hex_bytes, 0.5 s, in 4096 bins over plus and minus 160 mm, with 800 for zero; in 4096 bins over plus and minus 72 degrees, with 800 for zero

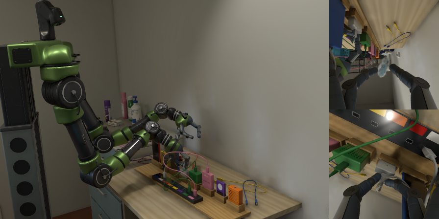R 55 654 1597, 38 91 16, -83 26 50, 52, tips 0 -14 146, 12 104 128, -12 7 141. L 123 536 1685, 42 53 -74, 90 -15 41, 66, tips 0 20 145, 12 -104 128, -12 -21 146. Base. Camera 748, -1 23 97, 100 5 0

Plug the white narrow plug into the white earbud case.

80D80D8257FC8077E9AF98007B48308008008008008008008028007FC8008008007A6800800800800800800800800800800800800
